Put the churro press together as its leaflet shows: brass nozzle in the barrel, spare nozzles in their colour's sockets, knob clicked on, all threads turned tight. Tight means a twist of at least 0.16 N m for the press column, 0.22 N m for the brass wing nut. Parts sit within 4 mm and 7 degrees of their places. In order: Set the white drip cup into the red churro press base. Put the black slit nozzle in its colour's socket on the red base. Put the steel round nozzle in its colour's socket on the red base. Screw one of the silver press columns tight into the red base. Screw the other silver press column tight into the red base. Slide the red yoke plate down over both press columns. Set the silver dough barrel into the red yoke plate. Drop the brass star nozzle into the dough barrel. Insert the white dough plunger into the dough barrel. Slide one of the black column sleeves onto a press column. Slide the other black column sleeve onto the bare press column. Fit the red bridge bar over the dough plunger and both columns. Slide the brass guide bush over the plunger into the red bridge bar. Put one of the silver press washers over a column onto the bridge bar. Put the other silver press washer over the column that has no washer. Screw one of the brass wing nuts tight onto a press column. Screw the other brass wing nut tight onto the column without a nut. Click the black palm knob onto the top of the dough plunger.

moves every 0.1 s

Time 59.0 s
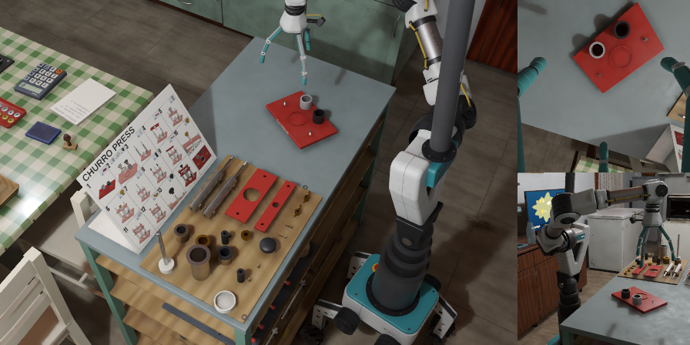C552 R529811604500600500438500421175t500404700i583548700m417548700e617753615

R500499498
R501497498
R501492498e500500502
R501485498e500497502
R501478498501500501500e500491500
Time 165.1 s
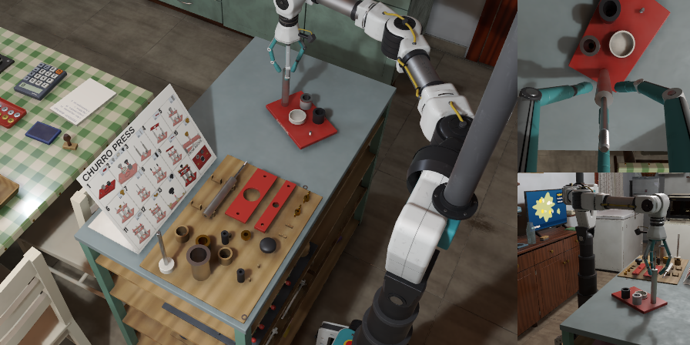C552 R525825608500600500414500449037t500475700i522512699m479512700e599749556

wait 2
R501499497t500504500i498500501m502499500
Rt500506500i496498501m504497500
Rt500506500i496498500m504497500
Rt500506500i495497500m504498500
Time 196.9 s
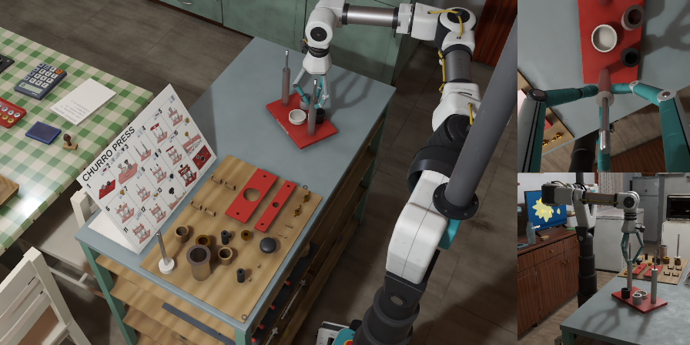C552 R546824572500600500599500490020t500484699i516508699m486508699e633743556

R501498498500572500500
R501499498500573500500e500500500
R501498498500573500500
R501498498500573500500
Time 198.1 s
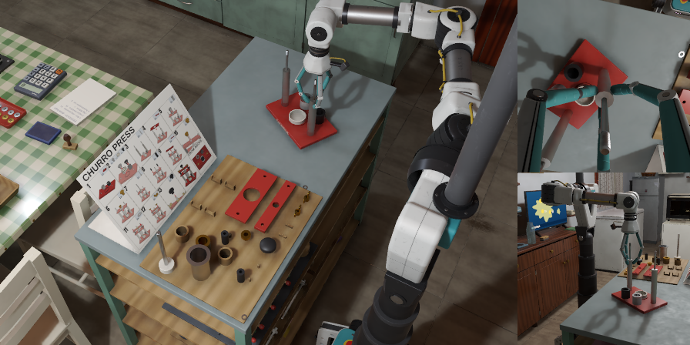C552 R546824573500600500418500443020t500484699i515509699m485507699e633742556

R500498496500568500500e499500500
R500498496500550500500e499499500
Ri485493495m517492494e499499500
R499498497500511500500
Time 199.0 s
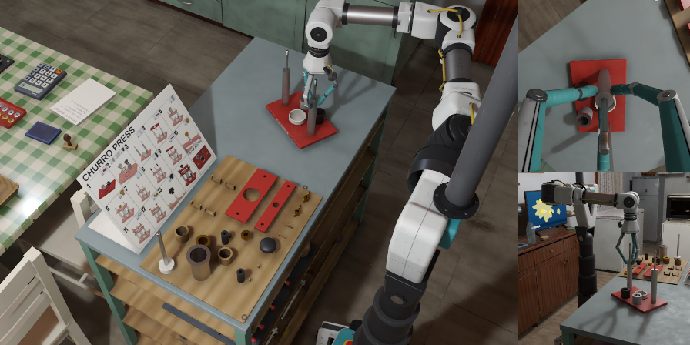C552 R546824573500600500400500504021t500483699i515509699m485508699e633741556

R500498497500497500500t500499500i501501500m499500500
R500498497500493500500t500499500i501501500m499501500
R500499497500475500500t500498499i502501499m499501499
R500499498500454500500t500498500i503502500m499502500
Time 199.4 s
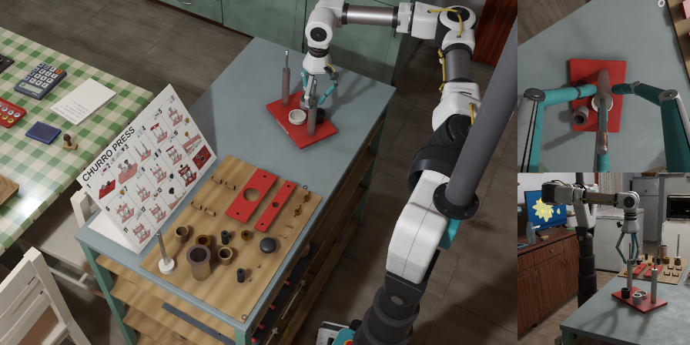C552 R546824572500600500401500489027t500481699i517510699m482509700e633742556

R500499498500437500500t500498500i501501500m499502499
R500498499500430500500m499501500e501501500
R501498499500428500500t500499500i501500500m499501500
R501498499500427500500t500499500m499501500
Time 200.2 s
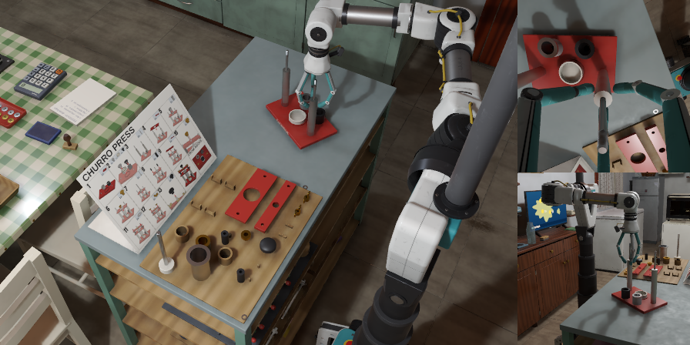C552 R546824572500600500512500401032t500478699i519511699m480511699e633742556

R500498498500426500500e502499499
R501499499500426501500
R500499499500427501500t500499501
R501498498500427500500
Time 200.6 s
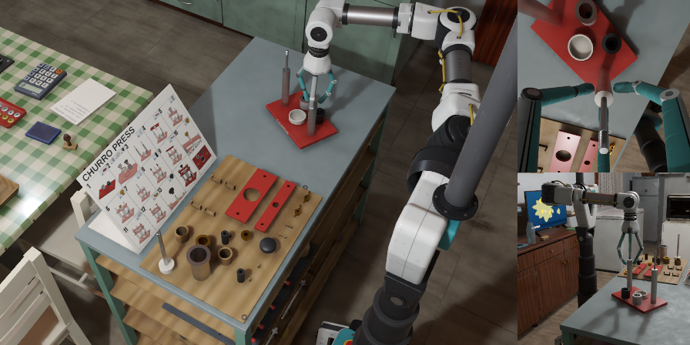C552 R546824572500600500581500441033t500477700i520511700m480511699e633742556

R501498498501427500500
R500498498501427500500e500499500
R500499498500427500500
R500499498500427500500
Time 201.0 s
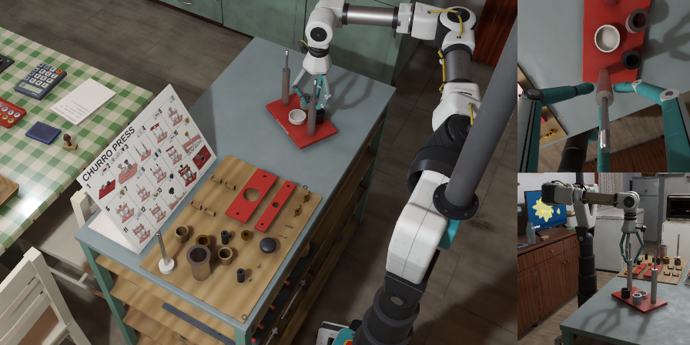C552 R546824572500600500598500519033t500477700i520511700m480511699e633742556

R501499498500427500500
R501499499500427500500
R501498499500427500500e500501500
R500498499500426500500
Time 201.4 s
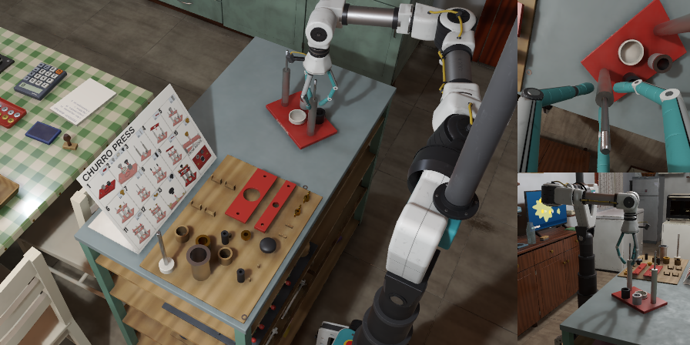C552 R546824572500600500554500584033t500477700i520511700m480511699e633743556

R500498498500426500500
R500499498500427500500
R501499498500427500500e502500499
R501499498500427500500
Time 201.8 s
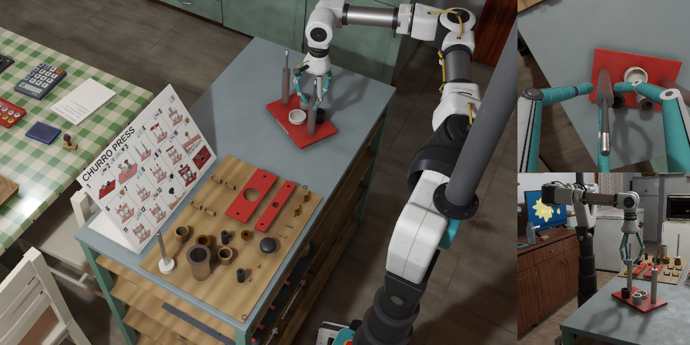C552 R546824572500600500475500597033t500477700i520511700m480511699e633743556

R500498498500427500500
R500498498500430500500t500504500i497498500m502499501
R500498499500449500500t500506500i495497500m504498501
R500498499500470500500t500506500i495497500m504498500
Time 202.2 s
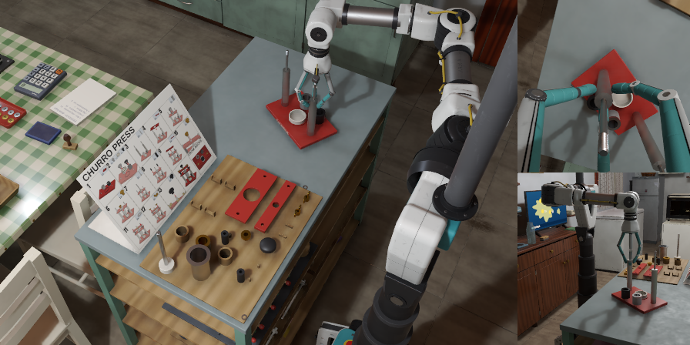C552 R546824572500600500418500557025t500482700i516509700m483510700e633743556

R500499499500487500500t500506500i495497500m506497500
R500499498500494500500t500501499i495497499m502500499
Rt500505498i495497498m506497498
R500499498500501500500t500510496i490494495m512494495
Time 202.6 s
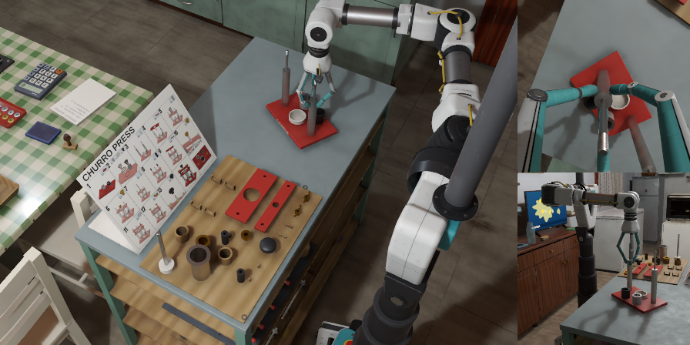C552 R546824572500600500414500551022t500483700i514508700m483509700e633743556

R500498498500521500500t500512496i487492494m516492494e500498500
R500498498500544500500t500510497i490494496m513494496
R500498498500563500500
R500498498500571500500i489495497m512493496
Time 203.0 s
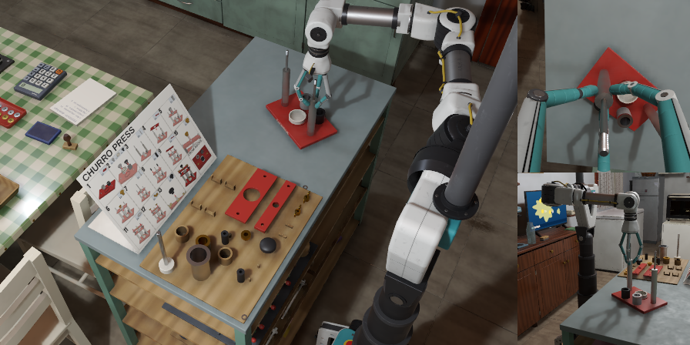C552 R546824572500600500446500584021t500484699i514508699m484509700e633743556

R501498498500573500500t500509498e503499499
R501498498500574500500
R500498498500574500500i487494496m511492496
R500498498500574500500
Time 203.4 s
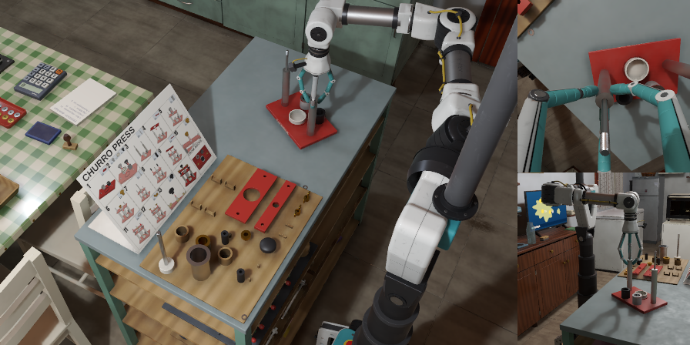C552 R545824572500600500525501597021t500485699i515508700m485510700e633743556

R501498498500574500500
R501498498500574500500e500499500
R501498498500574500500
R501498498500574500500t500509497i485493494m512490495
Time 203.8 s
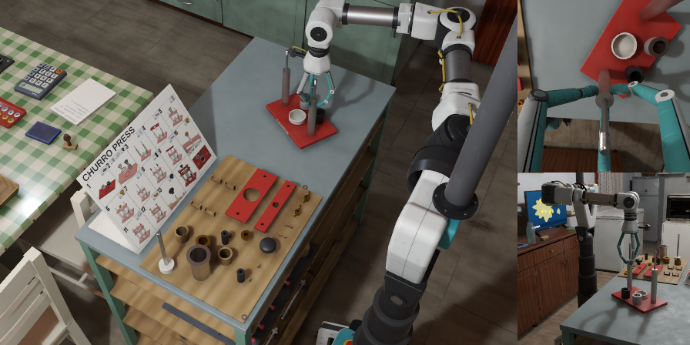C552 R545824572499600500588501547021t500485699i515508700m485510699e633742556

R501499497500574500500t500511497i483493494m513489495
R501498497500574499500t500512496i481492493m515488494
R501498497500574499500e499500500
R501498497500574499500i482493494
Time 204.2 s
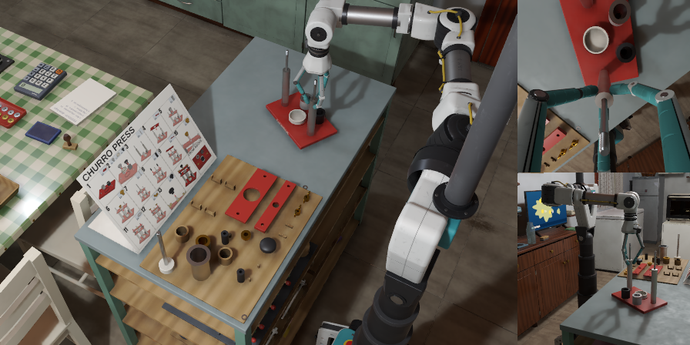C552 R546824573500600500594500467020t500484699i515508699m485509699e633743556

R501498497500574500500
R501498496500574500500e500499500
R501498496500574500500e500499500
R500498496500574500500e499498500
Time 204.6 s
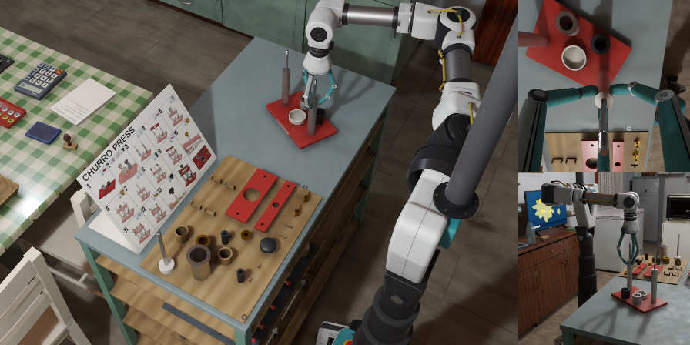C552 R546824573500600500540500408020t500484700i514507699m485508699e633742556

R500498497500574500500e500500500
R500498497500574500500
R500498497500574500500
R499498497500574500500
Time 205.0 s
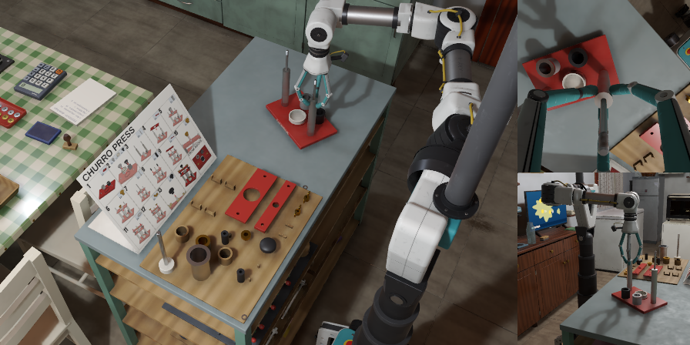C552 R546824573500600500459500409020t500484700i514508699m484508699e633742556

R499498497500574501500e500500500
R499498497500575501500
R500498497500575501500
R500498498500571500500
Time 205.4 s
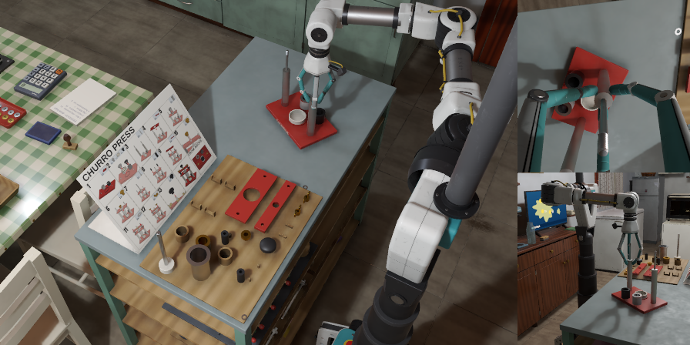C552 R546824572500600500405500469020t500484699i514508699m484508700e633742556

R499498498500551500500
Rm516491494e499499500
R500498498500511500500
hold
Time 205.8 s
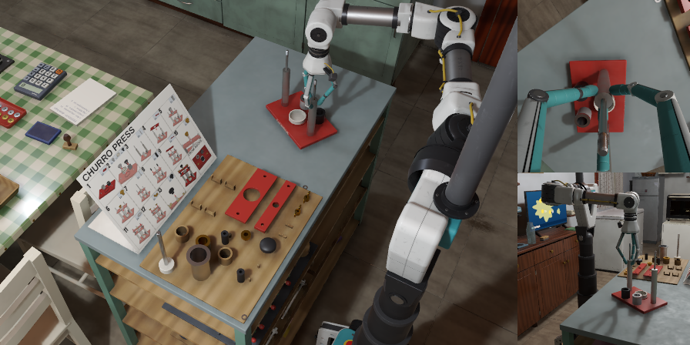C552 R546824572500600500400500503020t500484699i514508699m484508700e633742556

hold
hold
R500498498500499501500t500506498i492496497m508496497
R500498498500498501500t500499500i500500501m500500501
Ri501501500m499500500
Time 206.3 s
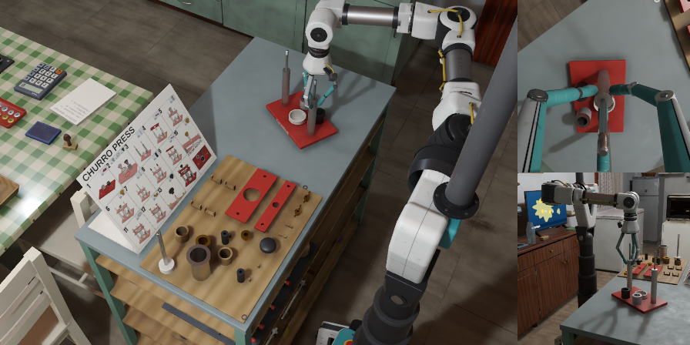C552 R546824572500600500400500502022t500483700i514508700m483508700e633742556

R500499498500494500500t500499500i501501500m499501500
R500499498500476500500t500499499i502501499m499501499
R500499498500454500500t500498500i502501500m498502500
R500499499500438500500t500495500i504502500m497503500e499501500
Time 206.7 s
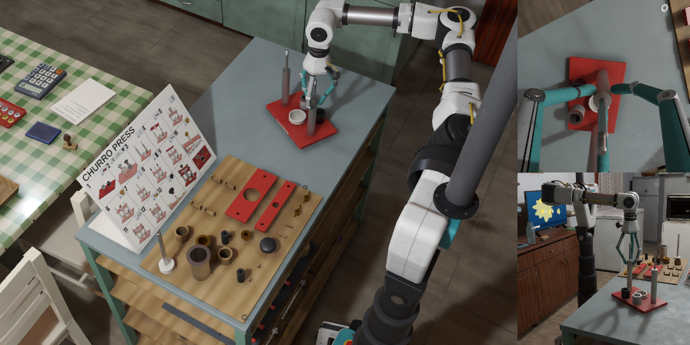C552 R545824572500600500402500481027t500480699i516509699m481509700e633742556

R501499499501430500500i503502500m499502500
R501498499501428500500t500498500
R501498498501427500500
R501498498500427500500t500501500e499500500
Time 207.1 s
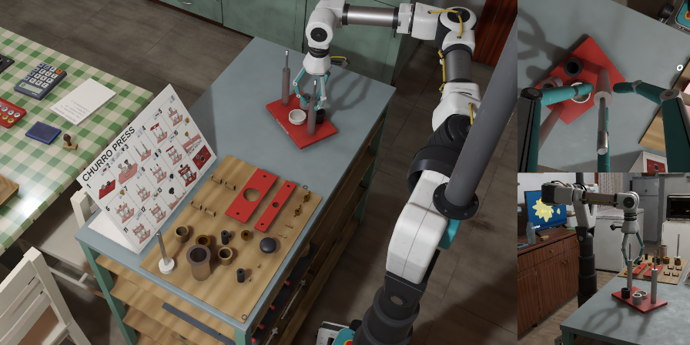C552 R546824572500600500444500417033t500476700i519511699m480511700e633742556

R500499498500427500500
R500499498500427500500
R500499498501427500500
R501498499501427500500e500501500
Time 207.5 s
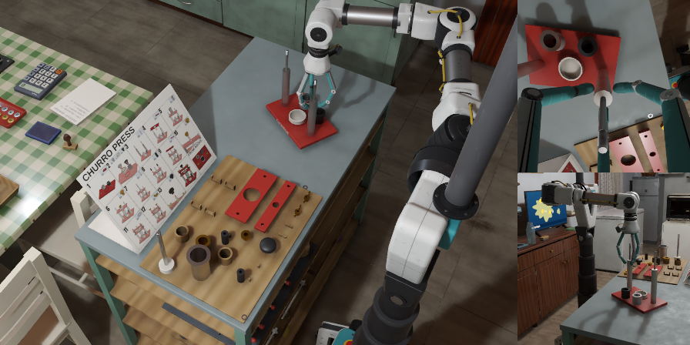C552 R546824572500600500522500403033t500477700i519511699m480512700e633742556

R501498499501427500500
R501498499500427500500
R500499498500427500500
R500499498500427500500e500501500
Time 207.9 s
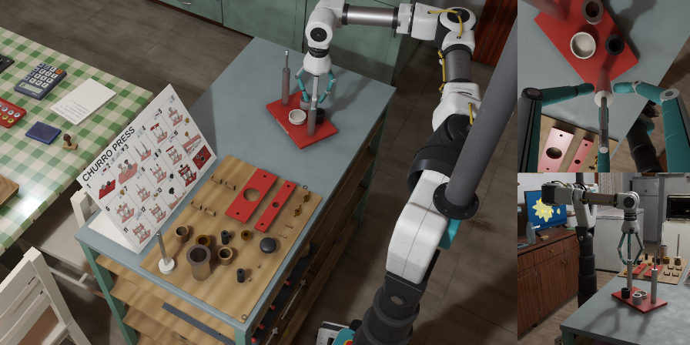C552 R546824572500600500586500450033t500477700i519511699m480512700e633743556

R500499498500427500500
R500498498500426500500
R501498498500426500500e502499499
R501498498500427500500
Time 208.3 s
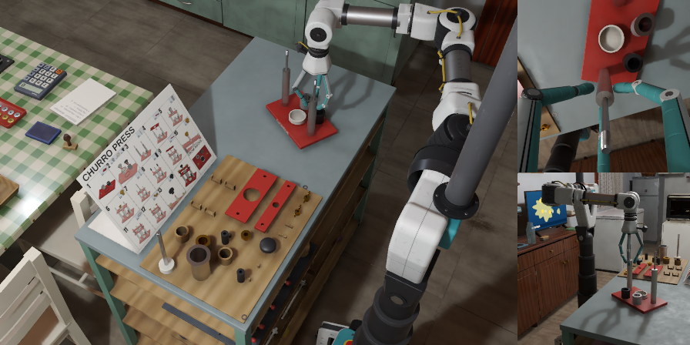C552 R546824572500600500596500529033t500477700i519511699m480512700e633743556

R500498498500427501500
R500498498500427500500
R500499499500427500500
R501499499500427500500e501501500
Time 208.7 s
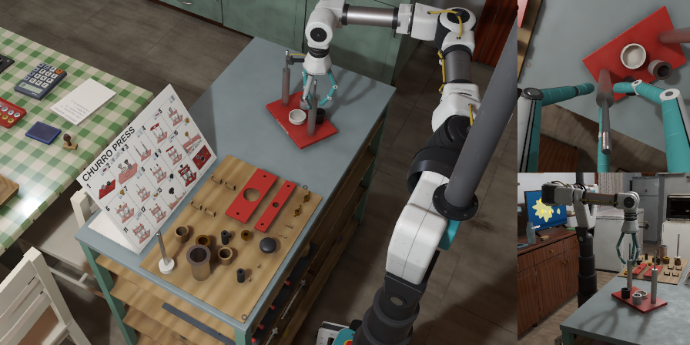C552 R546824572500600500544500590033t500477700i519511699m480512700e633743556

R501499499500427500500
R501499498500427500500
R501499498500427500500
R500498498500427500500e500500500
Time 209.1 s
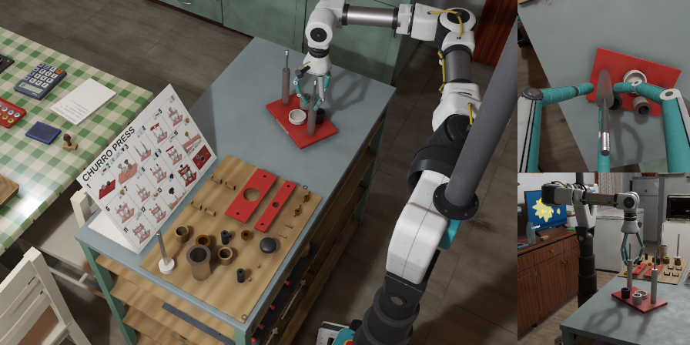C552 R546824572500600500465500594033t500477700i519511699m480512700e633743556

R500498499500430500500t500503500i498499500m503498500
R500498498500449500500t500505500i496498500m505497500
R500499498500470500500t500505500i496498500m505497500
R500499498500487500500t500505500i496498500m505497500
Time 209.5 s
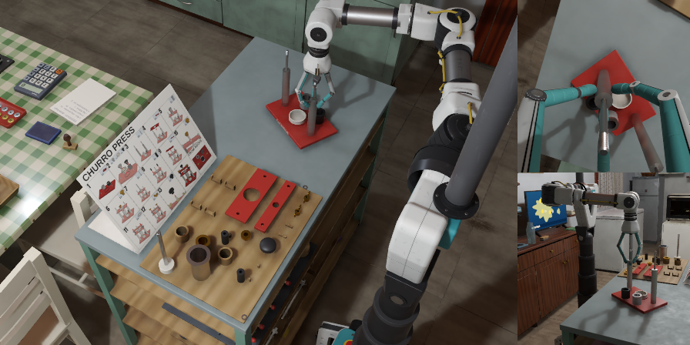C552 R546824572500600500417500555025t500482700i516509699m483509700e633743556

R500499498500494500500t500505500i496497500m501500499
Rt500501500i499499500m503499499
R500499498500501500500t500505498i494496498m510496497
R500499499500522500500t500509496i489493495m515492495
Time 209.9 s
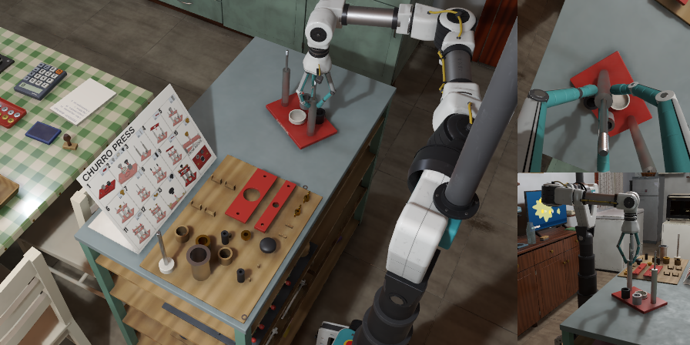C552 R546824572500600500414500551022t500483700i515509700m483509700e633743556

R500499499500544500500i489494496
R500498498500563500500e503499499
R500498498501570500500i489496496m512492496
R500498498501573500500
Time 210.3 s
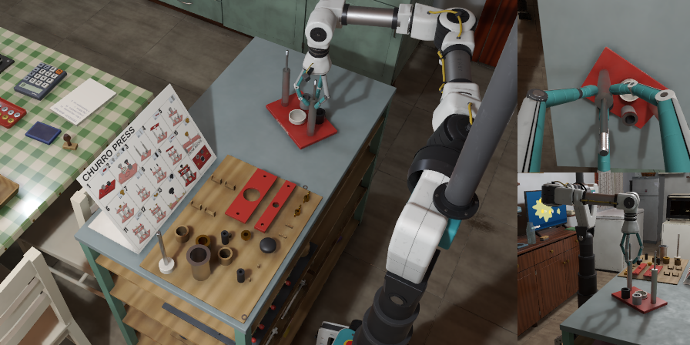C552 R546824572500600500455500589021t500484699i515508699m485509700e633743556

R501498498500574500500
R501498498500574500500e501500500
R501498498500574500500t500508498i488496496m511490496
R501498498500574500500
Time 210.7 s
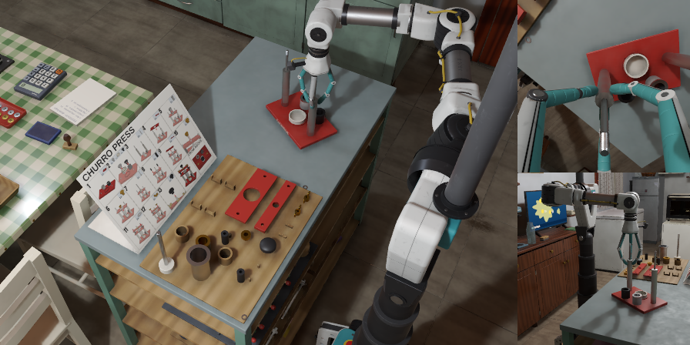C552 R546824572500600500535500594021t500484699i515508699m485510700e633743556

R501498498500574500500t500509498i486496496
R501498498500574500500t500510497i484494495m513489495e502499499
R501498497500574500500t500511496i483494494m514488494
R501498497500574500500t500512496i482494494m515487494
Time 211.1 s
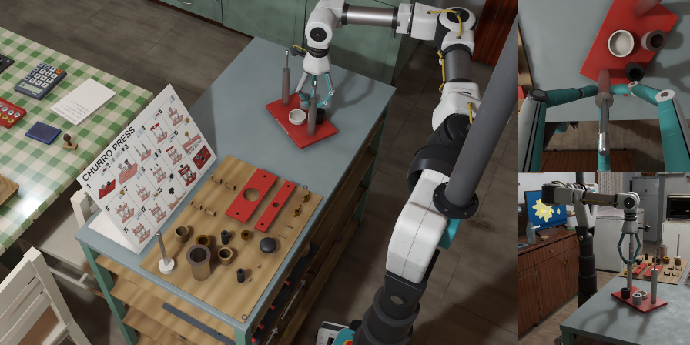C552 R545824573500600500593500538021t500484699i515508699m485509700e633742556

R501498497500574500500
R501498497500574500500
R501498497500574500500e499499500
R501498497500574500500
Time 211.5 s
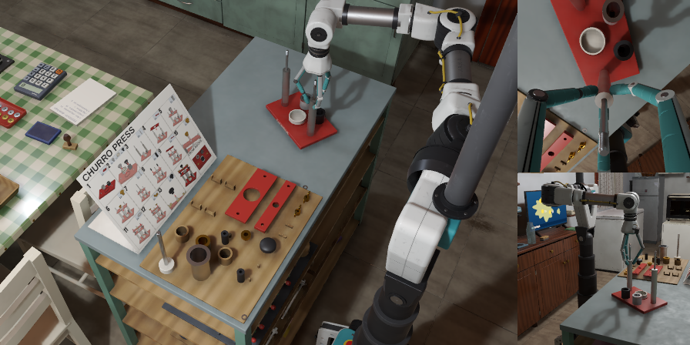C552 R546824573500600500590500457020t500484699i515508699m485509700e633743556

R500498496500574500500
R500498496500574500500
R500498496500574500500e499500500
R500498497500574500500e500499500
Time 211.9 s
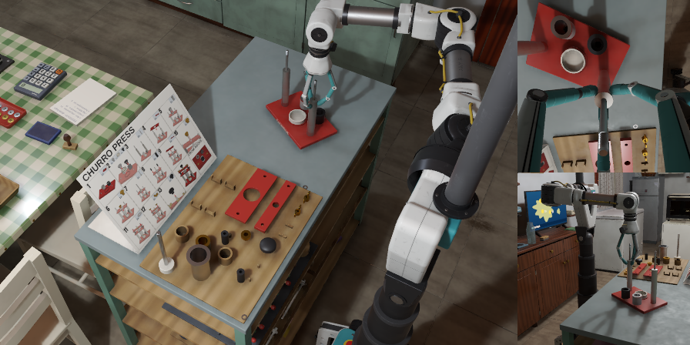C552 R546824573500600500530500405020t500484699i514508699m485508700e633743556

R500498497500574500500
R499498497500574500500
R499498497500574500500
R499498497500574500500e499500500
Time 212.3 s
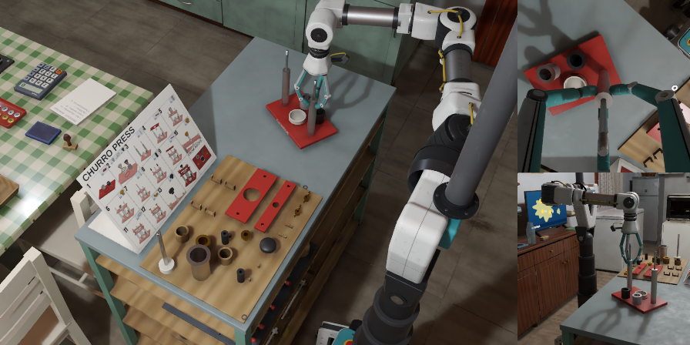C552 R546824573500600500450500413020t500484699i514508699m484508700e633742556

R499498497500574500500
R499498498500575501500
R500498498500571501500e500500500
R500498498500551501500
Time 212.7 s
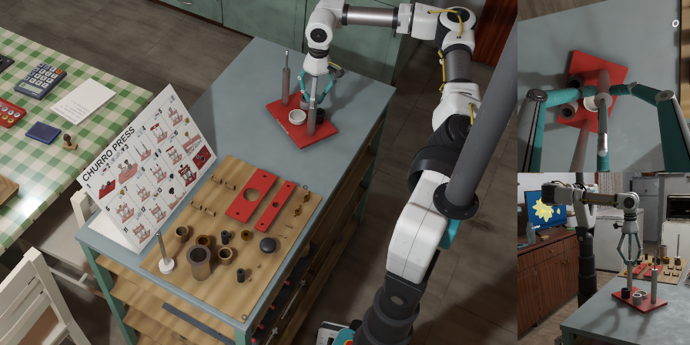C552 R546824572500600500402500478020t500484699i514508699m484508700e633742556

R500498498500529500500
Rt500508498i488498496m511491496
hold
Ri489497496
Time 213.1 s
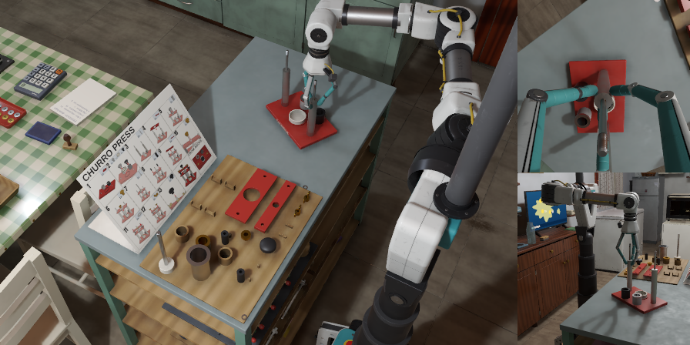C552 R546824572500600500400500503021t500483699i513509699m483507700e633742556

Rt500509497
Rt500505499i495498498m506496498
R500498499500499500500t500501500i500500501m500501500
R500498499500498500500t500499500i501500500m499501500
R500499499500497500500t500498500i501501500m499501500
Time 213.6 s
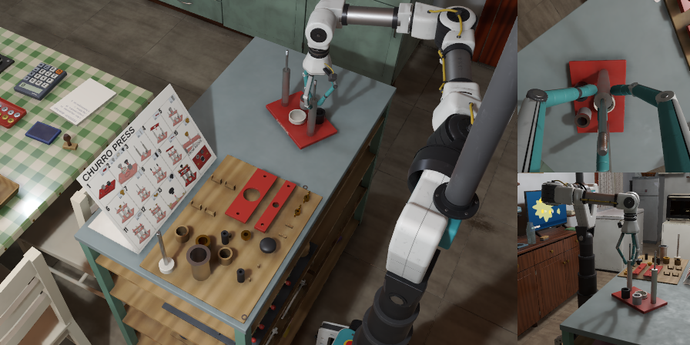C552 R546824572500600500400500502024t500482700i514509700m482508700e633742556

R500499498500485500500t500498500i501501500m498501500
R501499498500465500500t500498500i502502500m498501500
R501499498500445500500t500497500i503502500m497502500
R501499498500433500500i503501500e500501500
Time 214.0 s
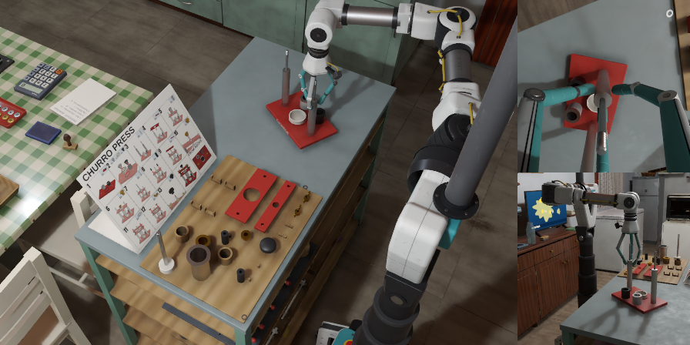C552 R546824572500600500404500472030t500479700i517511700m479509700e633742556

R500498498500429500500i503500500m500502500
R500498499500427500500
R500498498500427500500m501501499
R501499499500427500500m501500499e502500499
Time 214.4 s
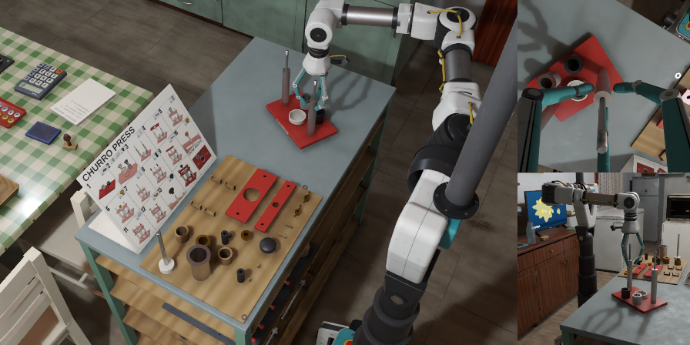C552 R545824572500600500453500412033t500477700i519511700m479511700e633742556

R501499498500427500500
R501498498500427500500
R500498498500427500500
R500499498500427500500e501500500
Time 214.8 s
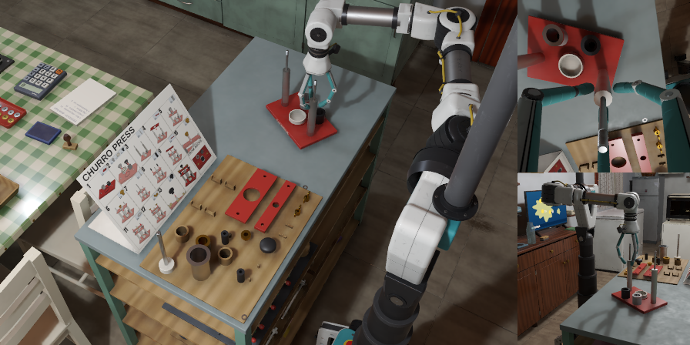C552 R546824572500600500532500405033t500477700i519511700m480511699e633742556

R500499499500427501500
R500498499500427501500
R501499498501427501500
R501499498501427500500e500501500
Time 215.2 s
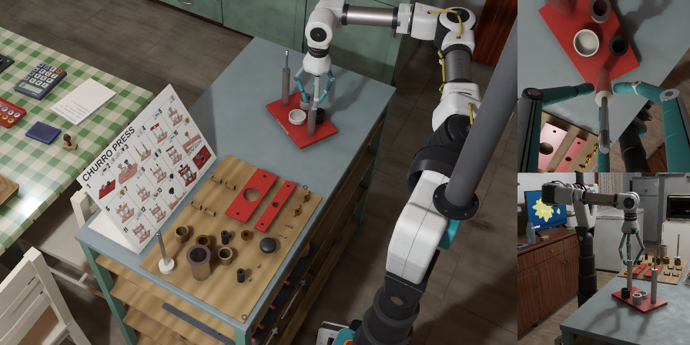C552 R546824572500600500591500459033t500477700i519511700m480511699e633743556

R501498498501426500500
R500498498500426500500
R500498498500427500500
R501499499500427500500e500501500
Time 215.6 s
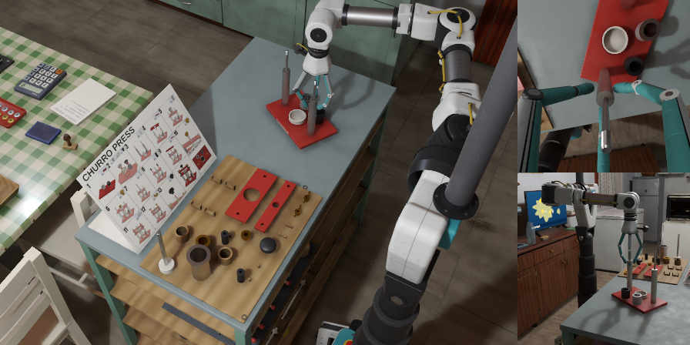C552 R546824572500600500592500539033t500477700i519511700m480511699e633743556

R501499499500427500500
R500498499500427500500
R500498498500427500500
R500498498500427500500e502500499
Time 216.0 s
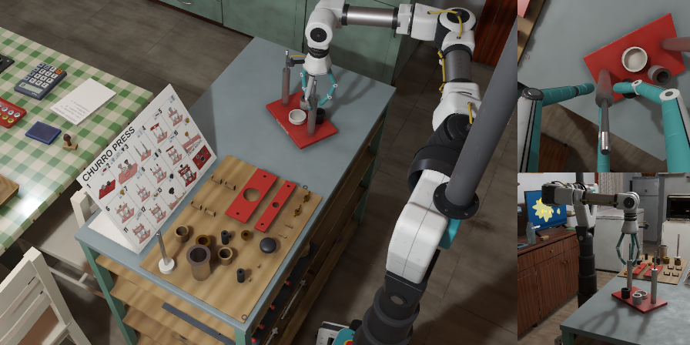C552 R546824572500600500535500594033t500477700i519511700m480511699e633743556

R501499498500427500500
R500499498500427500500
R500498498500427500500
R500498498500427500500e501500500
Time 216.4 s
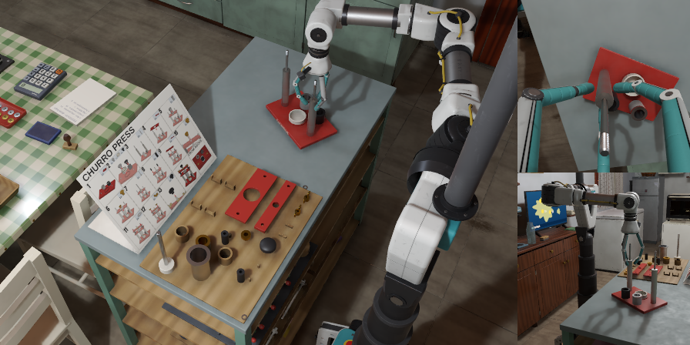C552 R546824572500600500456500590033t500477700i519511700m480511699e633743556

R501499499500438500500t500506500i495497500m504498500
R501499499500459500500
R501499498500479500500t500506500i495497500m504498500
Rt500506500i495497500m501500500
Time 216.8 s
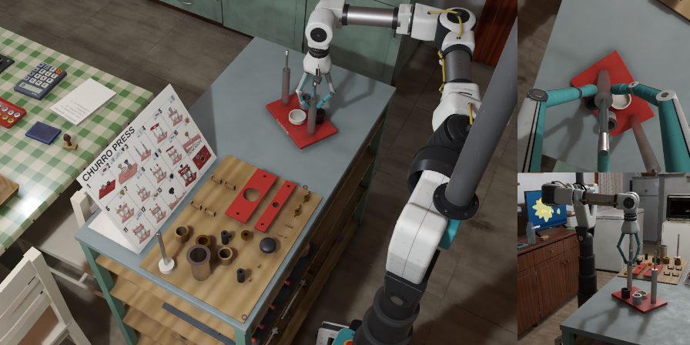C552 R546824572500600500415500553024t500483700i515509700m483510700e633743556

R500498498500496500500t500503499i497498499m503498499
Rt500507497i492494496m510495497
R500499499500510500500t500509496i489492495m513493495
R500499499500533500500m512494496
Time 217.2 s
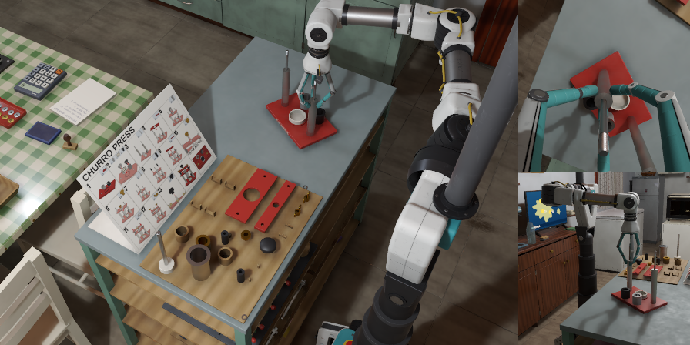C552 R546824572500600500414500552021t500484699i514508699m484509699e633743556

R500498498500555500500i490494496
R500498498500568500500i489495496e500500500
R500498498501572500500m510492496
R500498498501573500500
